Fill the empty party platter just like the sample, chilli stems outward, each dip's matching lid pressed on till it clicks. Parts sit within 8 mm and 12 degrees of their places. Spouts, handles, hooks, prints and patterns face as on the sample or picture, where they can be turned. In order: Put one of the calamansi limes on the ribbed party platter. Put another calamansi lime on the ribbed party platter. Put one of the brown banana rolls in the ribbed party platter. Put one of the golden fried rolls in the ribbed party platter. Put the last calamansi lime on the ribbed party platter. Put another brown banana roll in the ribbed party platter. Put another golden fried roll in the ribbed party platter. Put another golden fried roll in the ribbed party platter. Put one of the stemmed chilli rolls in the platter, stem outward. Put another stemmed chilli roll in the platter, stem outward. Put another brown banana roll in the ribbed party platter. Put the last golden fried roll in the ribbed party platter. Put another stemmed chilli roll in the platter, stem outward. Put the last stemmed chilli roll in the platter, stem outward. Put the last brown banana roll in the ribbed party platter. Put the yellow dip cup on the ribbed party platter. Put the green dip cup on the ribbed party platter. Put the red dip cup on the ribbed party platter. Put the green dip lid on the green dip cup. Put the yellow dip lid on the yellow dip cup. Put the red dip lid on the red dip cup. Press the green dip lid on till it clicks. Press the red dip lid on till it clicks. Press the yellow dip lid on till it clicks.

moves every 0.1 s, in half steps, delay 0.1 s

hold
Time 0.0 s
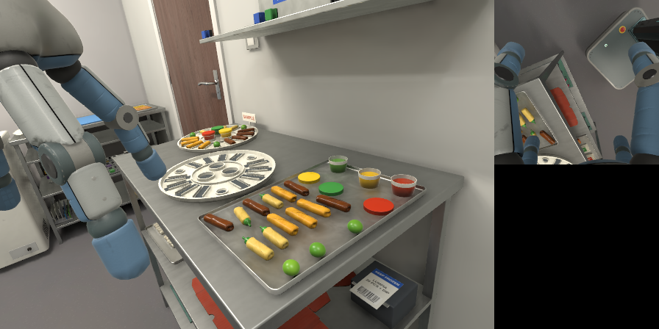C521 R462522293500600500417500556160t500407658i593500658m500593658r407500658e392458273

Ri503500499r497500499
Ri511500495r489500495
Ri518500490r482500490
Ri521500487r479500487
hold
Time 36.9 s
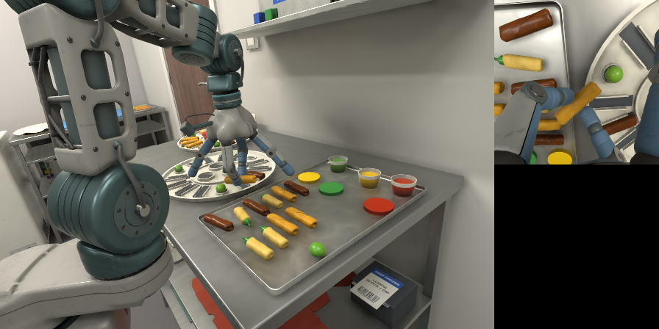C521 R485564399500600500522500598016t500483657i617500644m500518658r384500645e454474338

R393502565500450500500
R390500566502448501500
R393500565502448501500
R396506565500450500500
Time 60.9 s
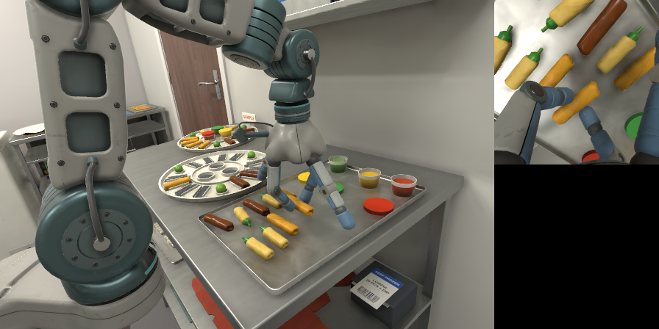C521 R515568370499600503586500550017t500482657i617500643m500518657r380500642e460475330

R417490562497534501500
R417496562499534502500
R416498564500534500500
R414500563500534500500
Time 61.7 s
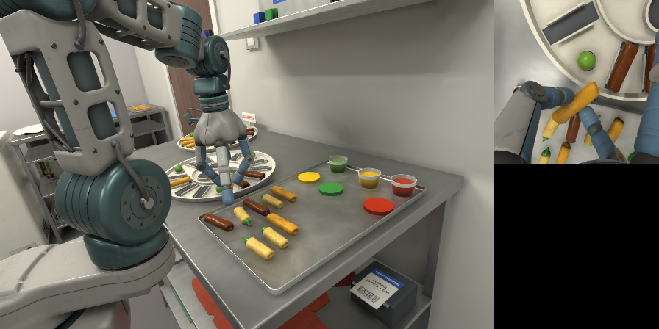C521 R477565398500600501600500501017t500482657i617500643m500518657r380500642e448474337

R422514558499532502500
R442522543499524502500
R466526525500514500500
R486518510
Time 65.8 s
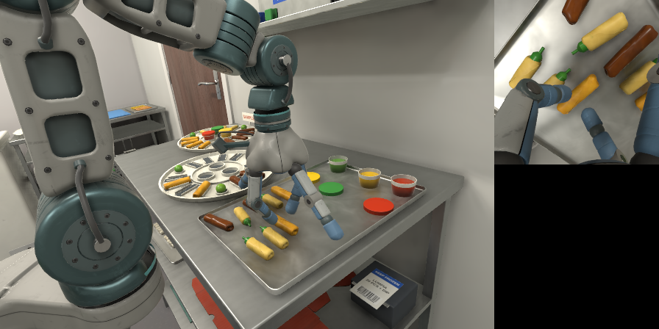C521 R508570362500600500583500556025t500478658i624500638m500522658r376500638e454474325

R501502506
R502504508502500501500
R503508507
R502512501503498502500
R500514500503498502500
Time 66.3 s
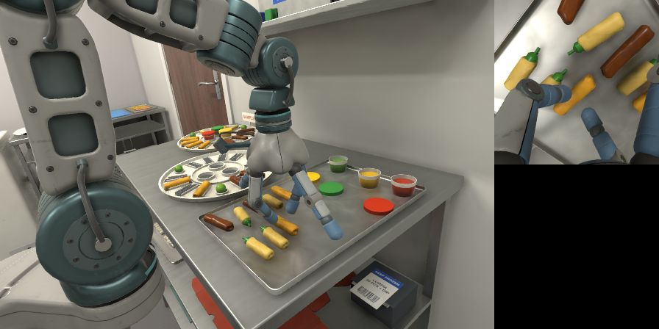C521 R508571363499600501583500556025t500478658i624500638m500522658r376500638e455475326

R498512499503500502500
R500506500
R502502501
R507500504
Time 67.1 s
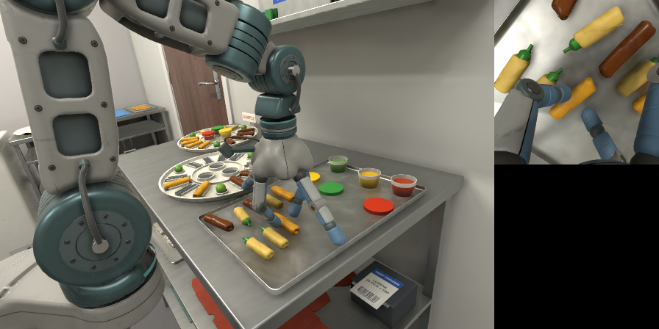C521 R509573364498600503583500556025t500478658i624500638m500522658r376500638e457475327

R503500502
R498502499
R495504497
R493506496
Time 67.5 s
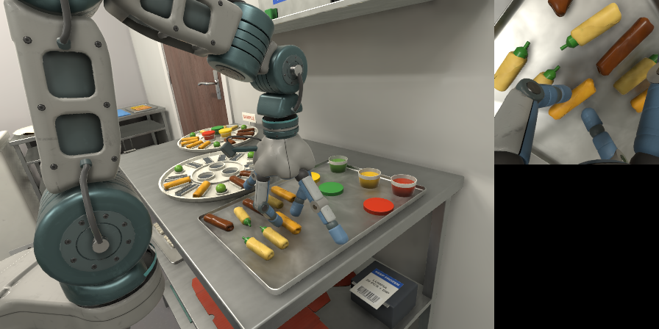C521 R510573365498600503583500556025t500478658i624500638m500522658r376500638e458475328

R497506498
R498504499
hold
hold
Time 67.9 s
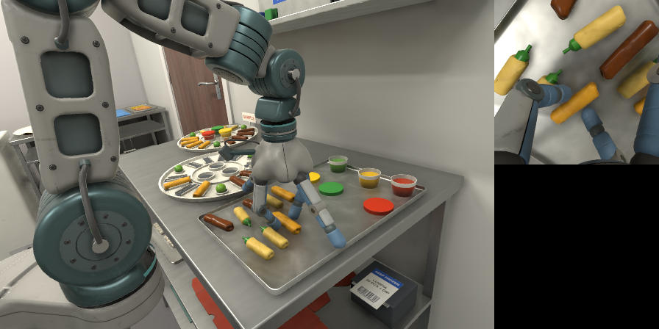C521 R509574364498600503583500556025t500478658i624500638m500522658r376500638e458475327

hold
R501500498t500506500m500494500
hold
R503500499t500506500
Rt500502499m500498499
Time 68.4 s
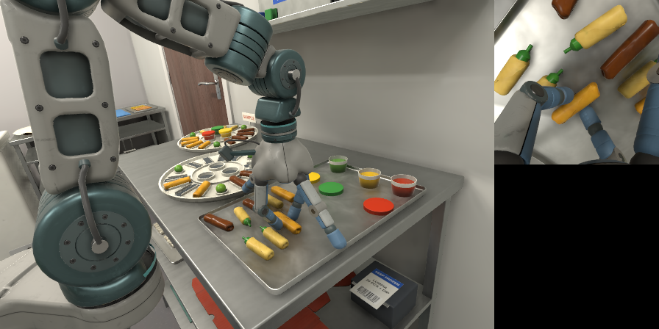C521 R509574364498600503583500556018t500482658i624500638m500519658r376500638e458475327

Rt500502498i498500501m500496498r501500501
Ri497500502r503500502
Ri496500503r503500503
Ri496500503r503500503
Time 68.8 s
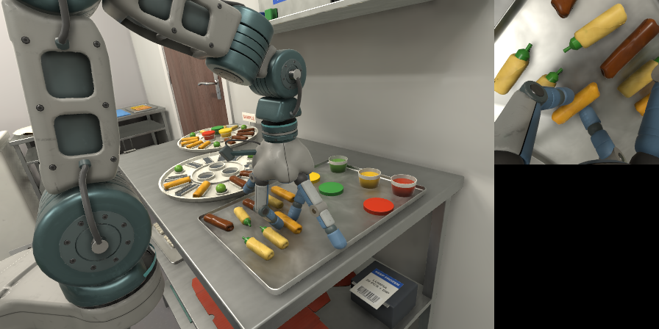C521 R509575364498600503583500556017t500483657i621500640m500519658r378500640e458475327

Ri498500502r504500504
Ri498500502r502500502
R500498500
R498492499i498500502r499500499
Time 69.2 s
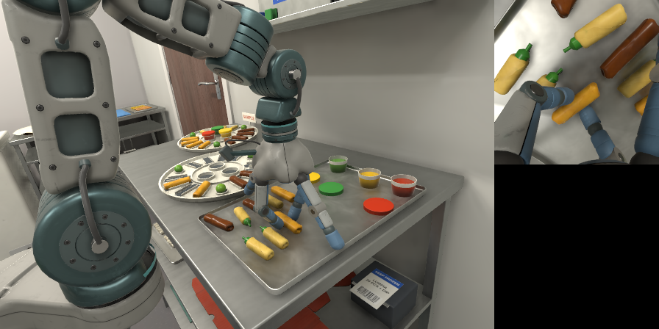C521 R509575364498600503583500556017t500483657i619500642m500519658r381500643e458475327

R495474504500498500500e490498486
R487458513500494500500
R465456537500484500500
R440466563498472499500
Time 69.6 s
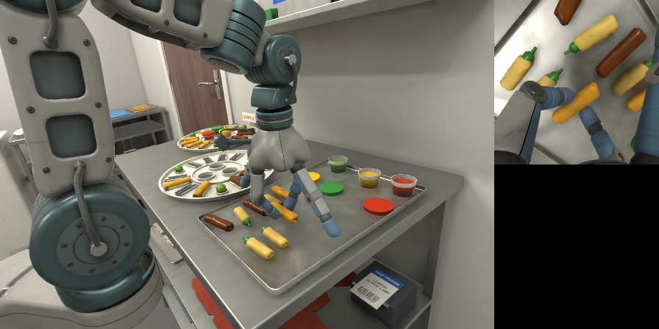C521 R507568366498600503581500559017t500483657i617500644m500519658r380500642e456475325

R426480578498466499500
R422492580500464500500
R422498580500464500500
R421500582500464500500
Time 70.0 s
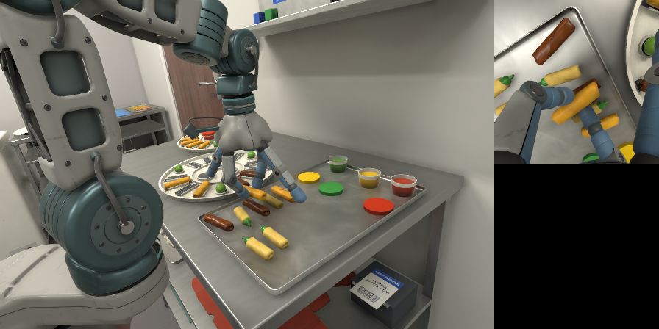C521 R490565384499600502561500579017t500483657i617500644m500519658r380500642e450474329

R421500582500464500500
R422500583500464500500
R422500583500464500500
R422500580500464500500
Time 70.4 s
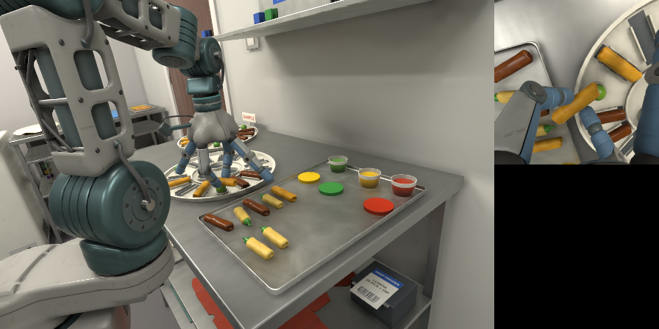C521 R473565402499600500538500592017t500483657i617500644m500519658r380500642e450474338

R422500580500464500500
R422500580500464500500
R421500582500464500500
R422500580500464500500
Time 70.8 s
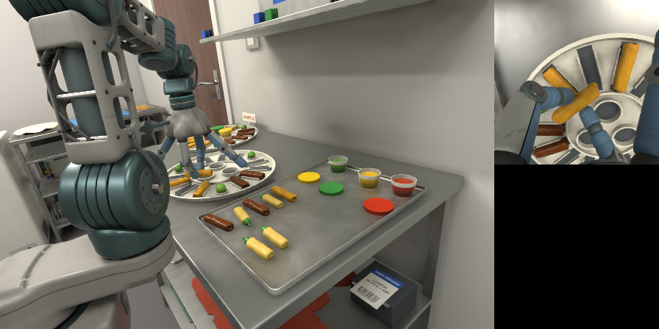C521 R458565417499600500516501599017t500483657i617500644m500519658r380500642e449474348

R422506580503464499500
R427512576503466499500
R444520558500474500500
R465526537500484500500
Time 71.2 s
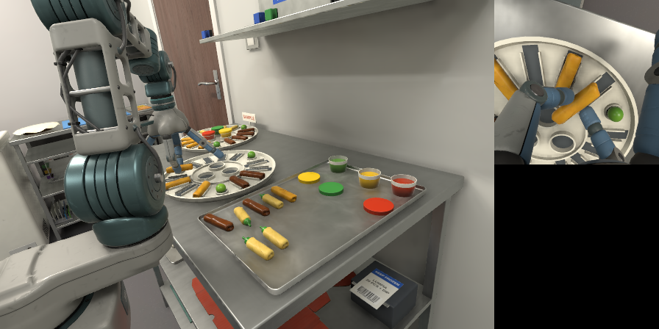C521 R442566433500600500490500600017t500483657i617500644m500519658r380500642e445476364

R484520516502492501500
hold
hold
hold
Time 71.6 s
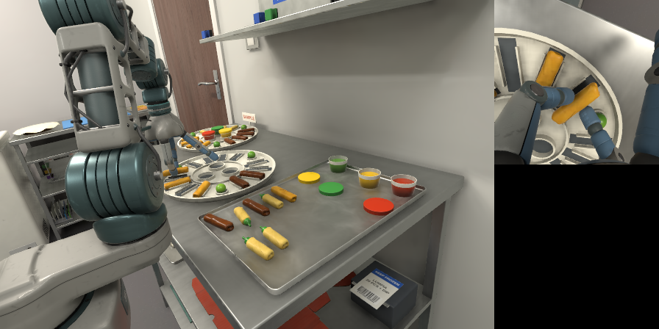C521 R439570436500600500485500599017t500483657i617500644m500519658r380500642e443477370

R499508497500504500500
R498516496500508500500
R497516498
R498510499
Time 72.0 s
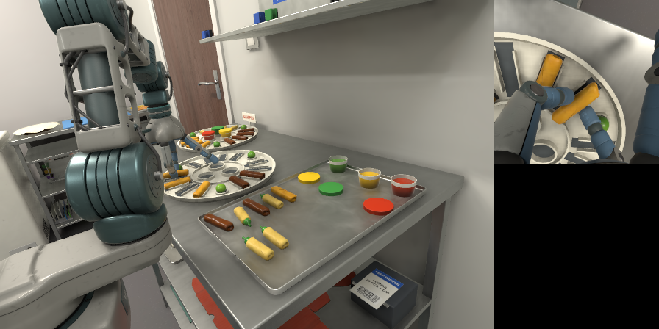C521 R439572436500600500488500599017t500483657i617500644m500519658r380500642e443477370

R500504500
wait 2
R500500500
Rt500501500m500497498
R500502500m500499499
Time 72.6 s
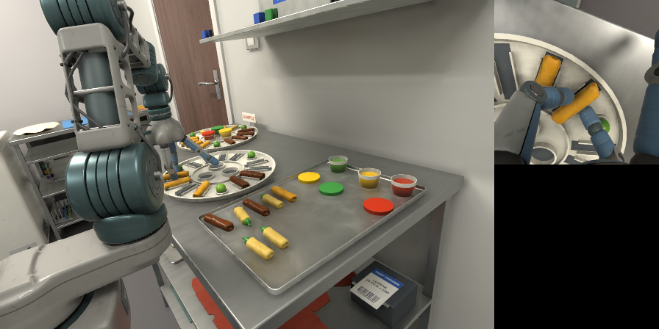C521 R439573436500600500488500599017t500483657i617500644m500518658r380500642e443477371

R500504500t500499500m500501500
Rt500497499m500504500
R501498498t500496499m500504500
R503480495500502500500t500497500
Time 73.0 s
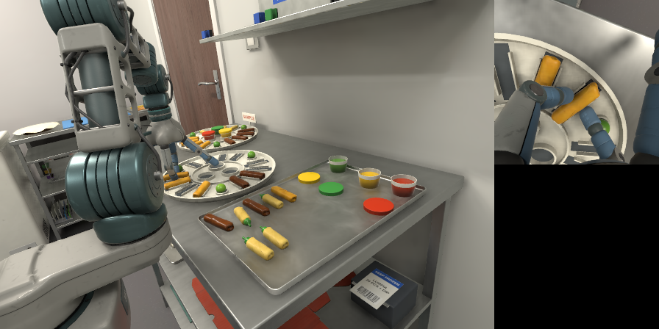C521 R439573436500600500488500599020t500480657i617500644m500520657r380500642e443477371

R508464488500504500500i501500499m500503500
R527460463500514500500i504500497m500501500r498500498
R549468439500524500500i505500496r497500497
R560480422500530500500i505500496r496500497
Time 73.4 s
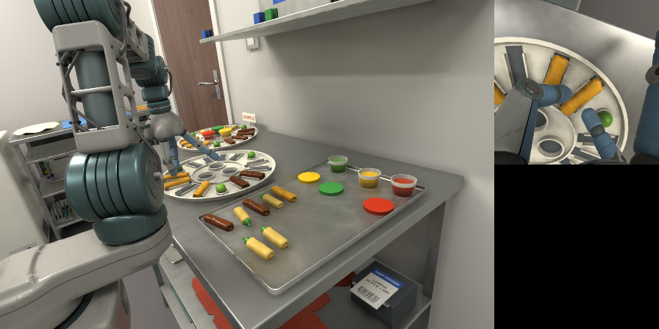C521 R441567432500600500493500600026t500478657i618500643m500523657r380500642e444476365

R562490419500532500500i503500497
R565496418498532499500i502500498r498500498
R566500417498532499500
R563500417498534499500i501500499e512500429
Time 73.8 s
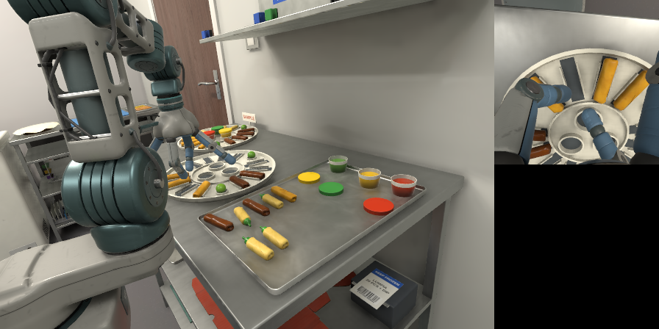C521 R456564413500600500519500598026t500478657i623500639m500523657r377500639e448474344

R563500417500534500500
R564500415500532500500
R565500418500532500500
R564500420497532501500
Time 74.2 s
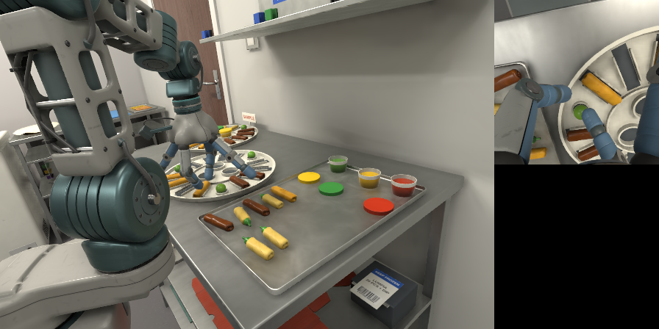C521 R470565396500600501542499591026t500478657i624500638m500523657r376500638e448474329

R563500417497532501500
R563500417498532499500
R563500417500532500500
R565500418500532500500
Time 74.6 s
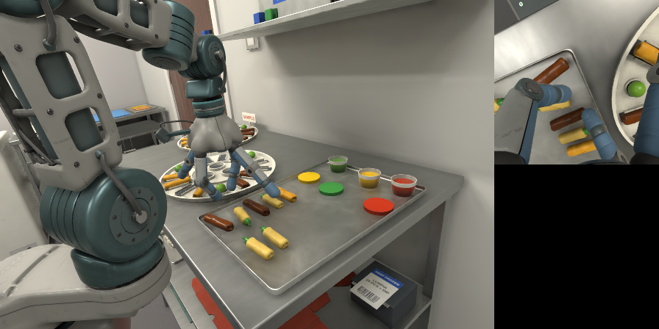C521 R482565380500600500560500580026t500478657i624500638m500523657r376500638e446475322

R565502418498532499500
R562506419498532499500
R558512425498530499500
R542522444498522499500
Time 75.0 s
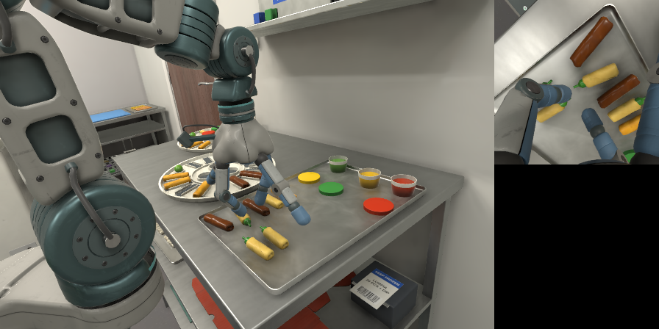C521 R495565363499600500577500564026t500478657i624500638m500523657r376500638e445474318

R527528467498514499500
R512520486
R503506495
hold
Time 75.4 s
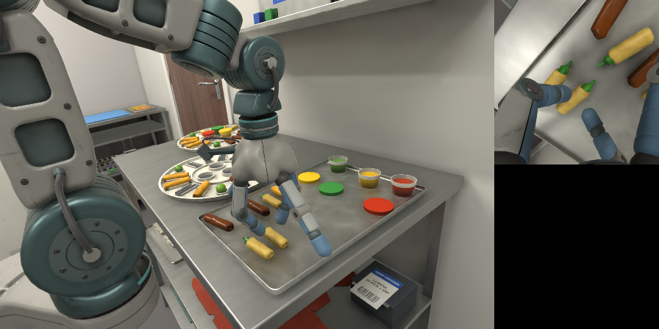C521 R502570354499600500584501554026t500478657i624500638m500523657r376500638e448474318

R499500502501500498500
hold
hold
R504500501502502501500
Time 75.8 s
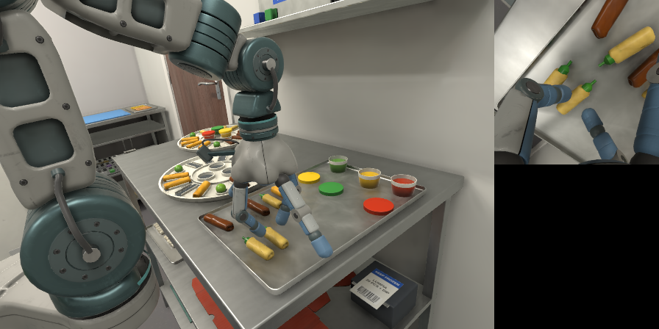C521 R502570354500600500584500554026t500478657i624500638m500523657r376500638e447474318

R508504503503504502500
R506510502503504502500
R502512501503502502500
R498512499503502502500
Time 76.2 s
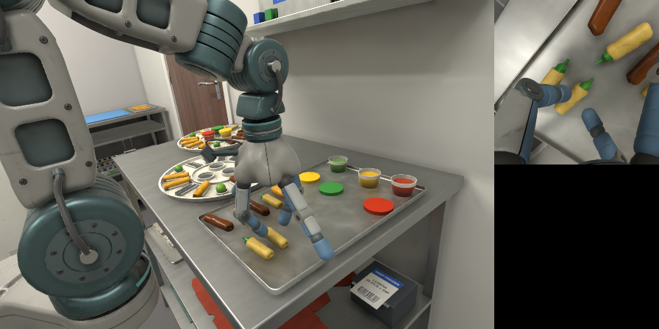C521 R503571355499600502585500552026t500478657i624500638m500523657r376500638e449474319

R501512498505502503500
R503508499503500502500
hold
R505500503
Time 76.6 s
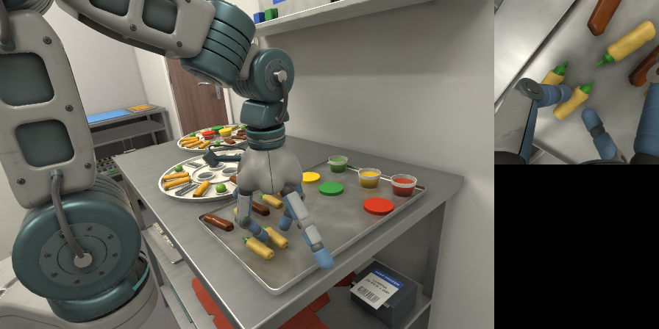C521 R503573355497600505586500552026t500478657i624500638m500523657r376500638e450474319

R510500507
R510500507
hold
R498502499
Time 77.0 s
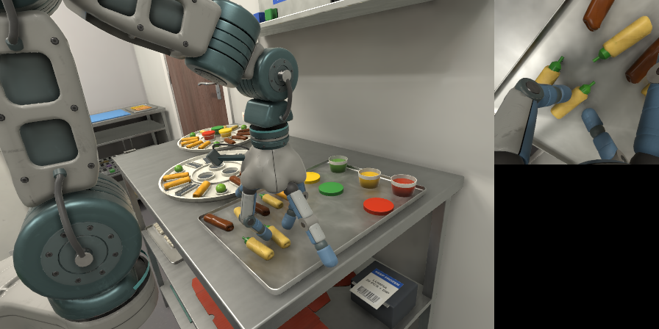C521 R504573356497600505586500552026t500478657i624500638m500523657r376500638e452474320

R495504497
R495504497
R497504498
R498504499
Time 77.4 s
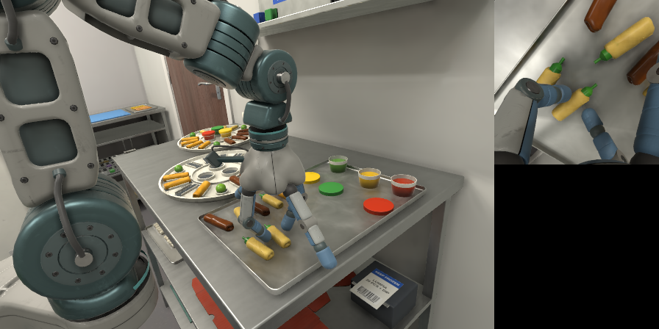C521 R504574355497600505585500552026t500478657i624500638m500523657r376500638e451474320

hold
hold
hold
Rt500505500m500495500
R501500498
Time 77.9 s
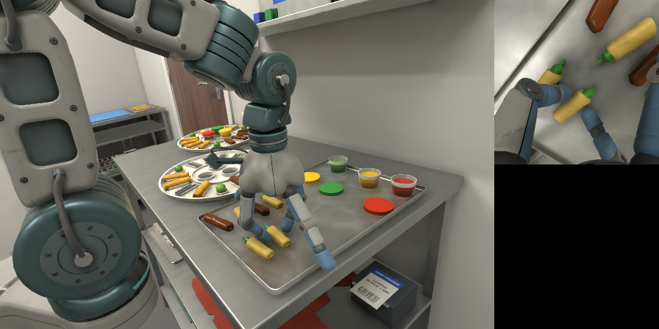C521 R504574355497600505585500552026t500478657i624500638m500523657r376500638e451474320

Rt500505500m500495500
Rt500505500m500495500
Rt500502499m500497498
Ri498500502r502500502
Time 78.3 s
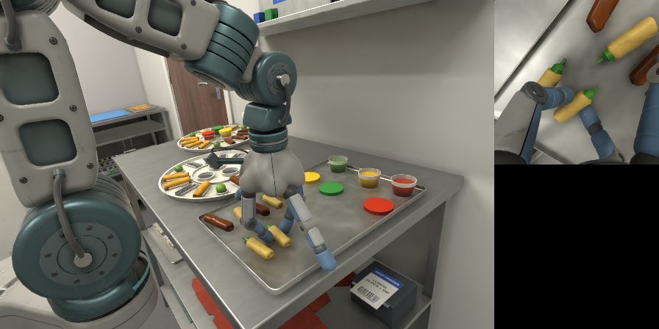C521 R504574355497600505585500552017t500483658i624500638m500519658r376500638e451474320

Rr503500502
Ri497500503r503500503
hold
Rr504500503
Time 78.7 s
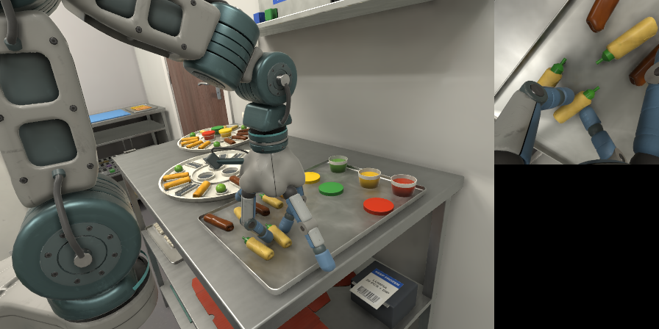C521 R504574355497600505585500552017t500483657i621500641m500519657r379500641e451474320

R500498500r502500502
R500492500
R499474504r502500501
R494460516r501500500
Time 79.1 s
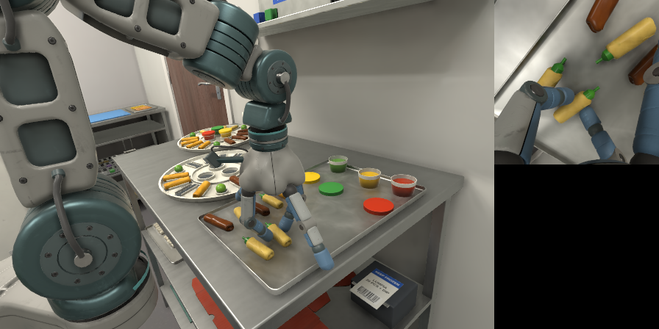C521 R504573355497600505585500552017t500483657i621500641m500519657r381500643e451474319

R481458545498502499500
R470464576r501500501
R462478595
R459492600499502502500e514500536
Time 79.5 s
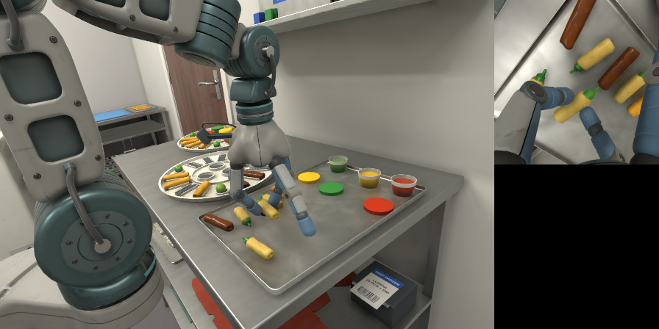C521 R498565369498600504586500551017t500483657i620500641m500519657r383500644e448474323

R458498602e520500542
R459500600500502500500
R459500600499502497500
R459500600
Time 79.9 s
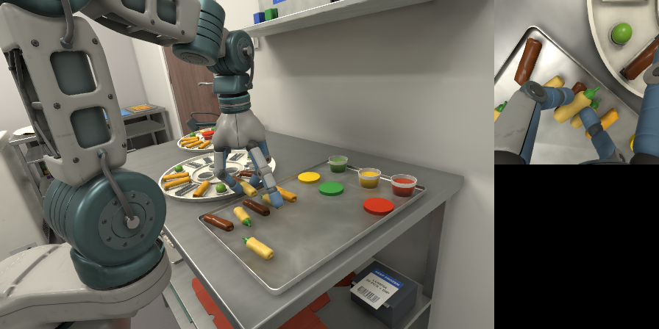C521 R489564390499600503587500549017t500483657i620500641m500519657r383500644e452474333

R458500602500502500500
R458500602
R459500600500502500500
R459500600
